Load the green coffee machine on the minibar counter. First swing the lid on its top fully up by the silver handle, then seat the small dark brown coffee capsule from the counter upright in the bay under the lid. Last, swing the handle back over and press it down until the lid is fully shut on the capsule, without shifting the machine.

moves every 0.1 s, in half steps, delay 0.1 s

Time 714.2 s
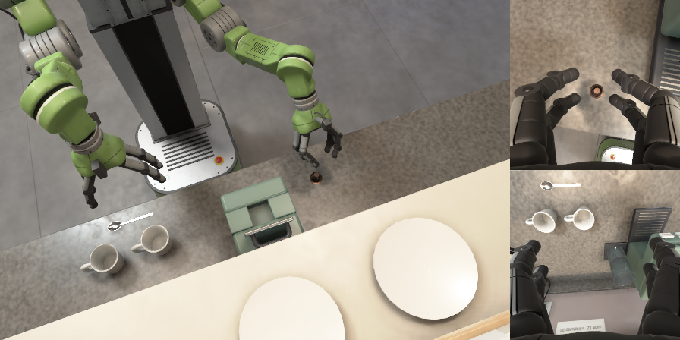C565 R421689331511598486594494533126t518426647i518574647m482574647r482426647e379666397 L528742368527582450412500452038t518527646i518473647m482473647r482527647e463714456

L496538502
L498516500
hold
hold
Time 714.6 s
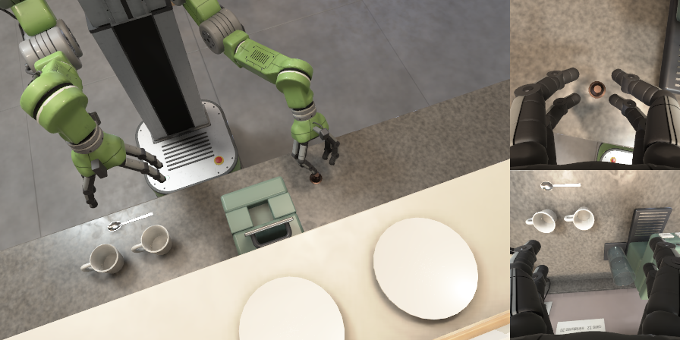C565 R421689331511598486594494533126t518426647i518574647m482574647r482426647e379666397 L528749368527582450412500452038t518527646i518473647m482473647r482527647e462716457

hold
hold
hold
R498500500
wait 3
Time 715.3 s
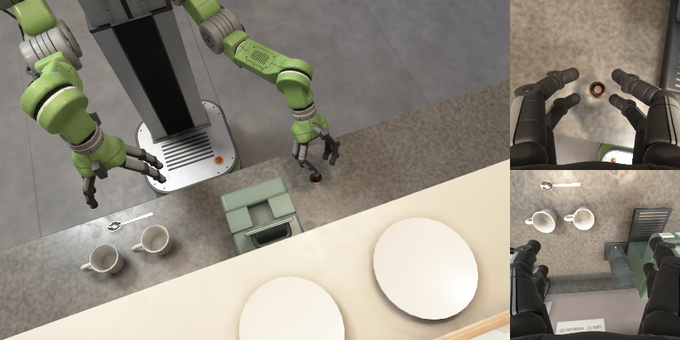C565 R421690331511598486594494533126t518426647i518574647m482574647r482426647e379666397 L528749368527582450412500452038t518527646i518473647m482473647r482527647e462716457

L498516494
L500534486
L500546484
L500544486
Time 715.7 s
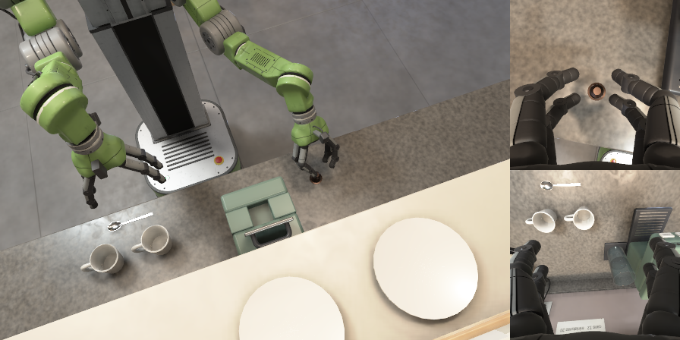C565 R421690331511598486594494533126t518426647i518574647m482574647r482426647e379666397 L529754366527582450412500452038t518527646i518473647m482473647r482527647e463717456

L500538490
L500528494t500497500i500503500m500503500r500497500
R496498504 L498516498t500492500i500509500m500509500r500492500
L498508502t500488500i500512500m500513500r500488500
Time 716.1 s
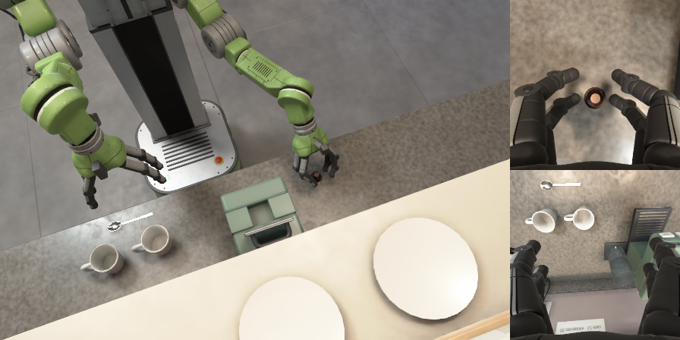C565 R421690331511598486594494533126t518426647i518574647m482574647r482426647e379666397 L529761364527582450412500452036t518526646i518474647m482474647r482526647e463719455

Lt500488500i500512500m500513500r500488500
L498500502t500497500i500502499m500503499r500497500
L498502502t500498498i500505497m500506497r500494497
Lt500497497i500508496m500511495r500489495
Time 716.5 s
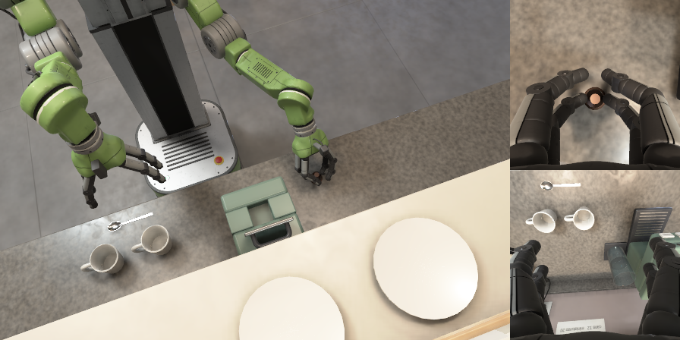C565 R421690331511598486594494533126t518426647i518574647m482574647r482426647e379666397 L529762364527582450412500452014t518514647i518485647m482482648r482519648e463719455

Lt500494497i500511496m500514495r500487495
Lm500513495
hold
hold
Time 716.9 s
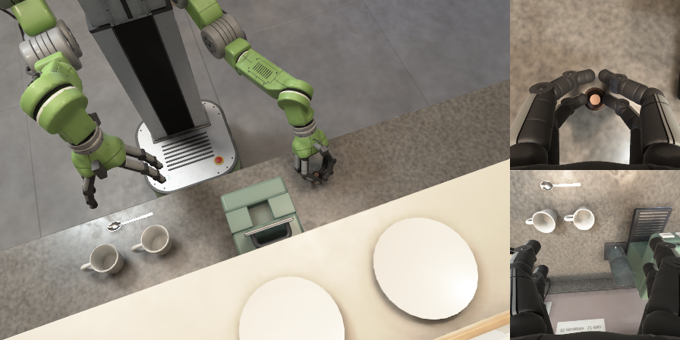C565 R421690331511598486594494533126t518426647i518574647m482574647r482426647e379666397 L529762364527582450412500452000t518510643i518494642m482483646r482518646e463719455

hold
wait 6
L498496500
L498480500
L498458502
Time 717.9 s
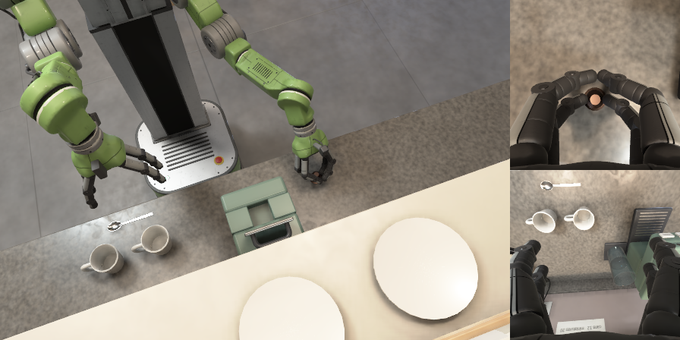C565 R421690331511598486594494533126t518426647i518574647m482574647r482426647e379666397 L529762364527582450412500452000t518510643i518495642m482483646r482518646e463719455

L498430502
L498408502
L498392500500504498500
L498386500
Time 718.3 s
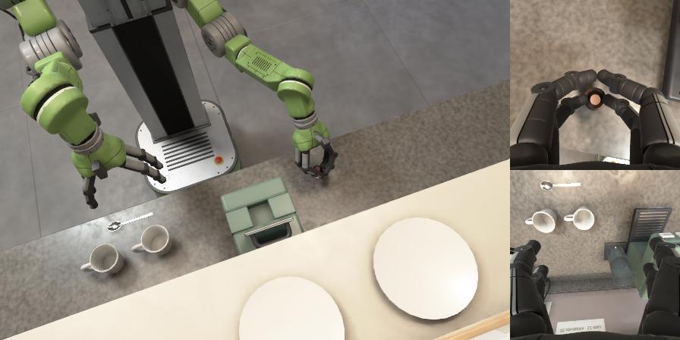C565 R421690331511598486594494533126t518426647i518574647m482574647r482426647e379666397 L529747364527582450412500452000t518510643i518495642m482483646r482518646e464714453

L498384500500504500500
L498384502500504502500
L498384500500504502500
L496386500500504500500
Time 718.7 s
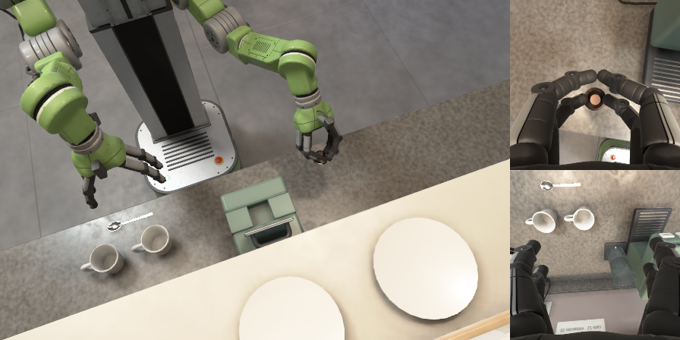C565 R421690331511598486594494533126t518426647i518574647m482574647r482426647e379666397 L529726364526582449411500454000t518510643i518495642m482483646r482518646e467707450

L490386494500504500500
L482388484502506500500
L470396468502506500500
L457408453500506500500
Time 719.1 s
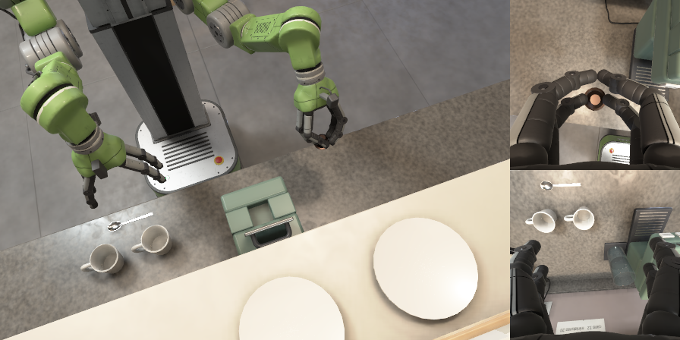C565 R421690331511598486594494533126t518426647i518574647m482574647r482426647e379666397 L527700362524582448409500458000t518510643i518495642m482483646r482518646e472692442

L443430439500506500500
L433452427500506500500
L427478419498506500500
L425494417498506500500
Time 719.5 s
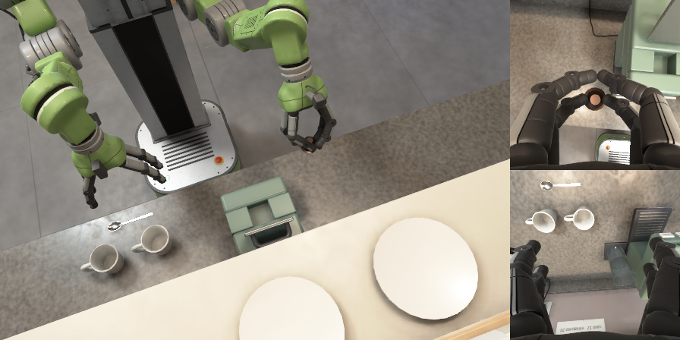C565 R421690331511598486594494533126t518426647i518574647m482574647r482426647e379666397 L517688350522582448408500461000t518510643i518495642m482483646r482518646e471684435

L423504417498506500500
L425508417
L429512421498504498500
L437514429498506498500
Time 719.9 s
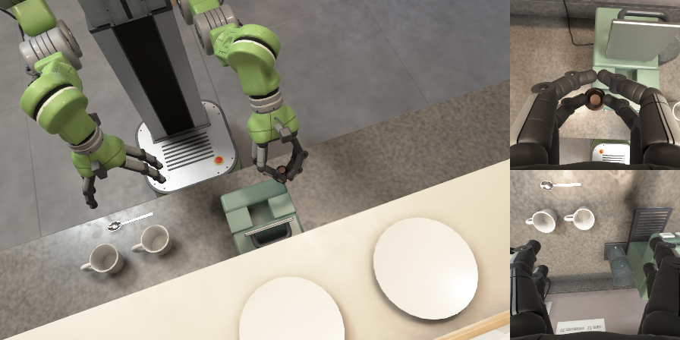C565 R421690331511598486594494533126t518426647i518574647m482574647r482426647e379666397 L500689330520582447406500465000t518510643i518495642m482483646r482518646e463681422

L453522447
L470532466
L488536484
L496532494
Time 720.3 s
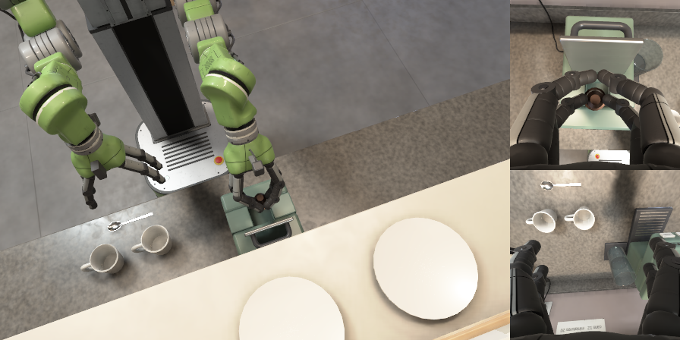C565 R421690331511598486594494533126t518426647i518574647m482574647r482426647e379666397 L491693320519582446406500467000t518510643i518495642m482483646r482518646e460681418

L500520500
hold
hold
hold
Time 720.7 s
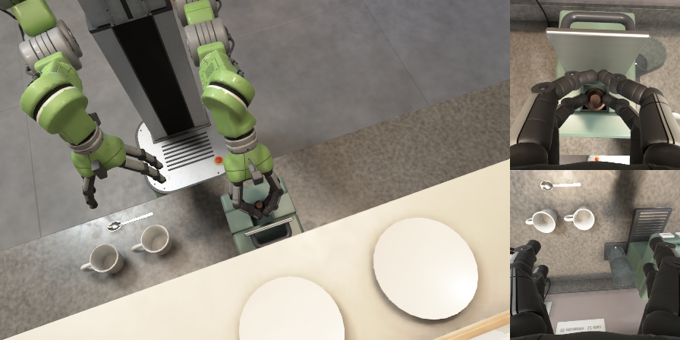C565 R421690331511598486594494533126t518426647i518574647m482574647r482426647e379666397 L491698319519582446406500467000t518510643i518495642m482483646r482518646e460684419

hold
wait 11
L500512502e500500500
L500528500500502500500e500506504
L498534500
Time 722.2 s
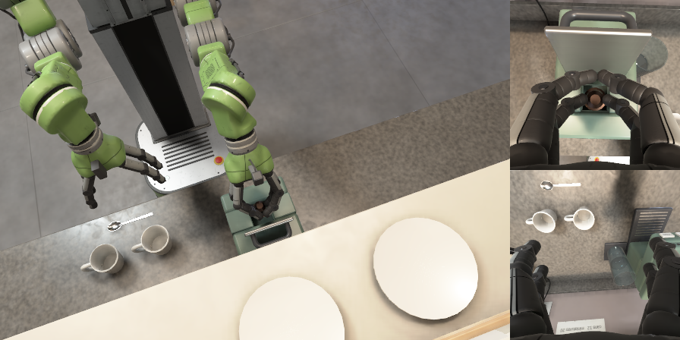C565 R421690331511598486594494533126t518426647i518574647m482574647r482426647e379666397 L491701319519582446405500467000t518510643i518495642m482483646r482518646e460684419

L498528500
L498522502
L498516502
hold
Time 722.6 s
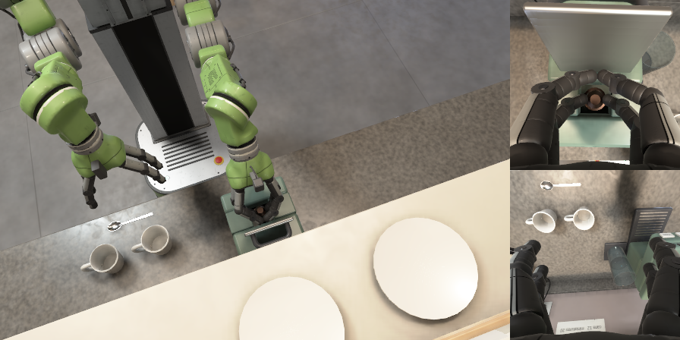C565 R421690331511598487594494533126t518426647i518574647m482574647r482426647e379666397 L491706319519582445405500468000t518510643i518495642m482483646r482518646e460687420

L498502502i500499500
Lt500503501i500496501m500508497r500491497
L500498502t500507502i500490503m500501499r500498499
L500496502t500510503i500486504m500496500r500502500
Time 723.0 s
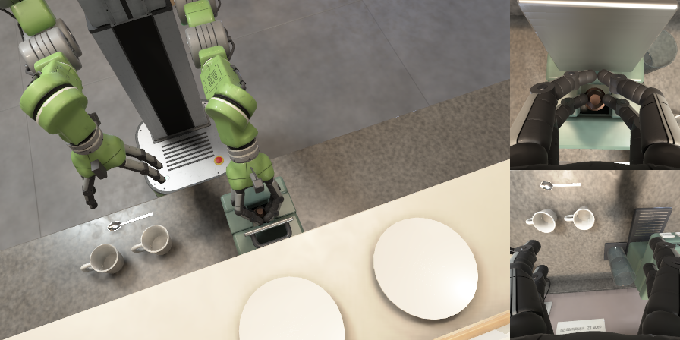C565 R421690331511598486594494533126t518426647i518574647m482574647r482426647e379666397 L491706319519582445405500468002t518511644i518493643m482483646r482518646e460688420

L498494504t500509502i500488503r500503500
L498494504i500492502m500495501r500503501
L498492504r500504501
hold
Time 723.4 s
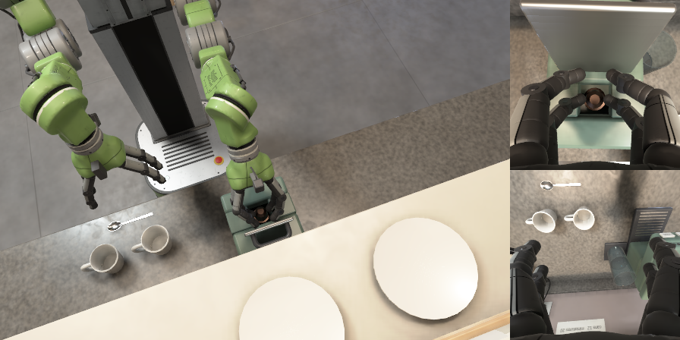C565 R421690331511598486594494533126t518426647i518574647m482574647r482426647e379666397 L491706319519582445405500468025t518521646i518480646m482479646r482521647e460687420

Lm500499500r500501500
Lm500501500r500499500
Lr500499500
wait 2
L498478504
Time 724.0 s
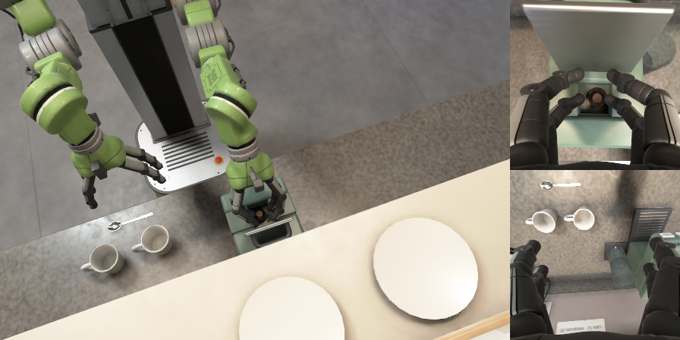C565 R421690331511598486594494533126t518426647i518574647m482574647r482426647e379666397 L491706319519582446405500468026t518521646i518479646m482479647r482521647e460687420

L498458506t500498500i500502500m500503500r500497500
L498434508496500500500t500496500i500505500m500505500r500495500
L498418504494500498500m500505500r500495500
L500404496492500496500t500496500i500505500m500505500r500495500
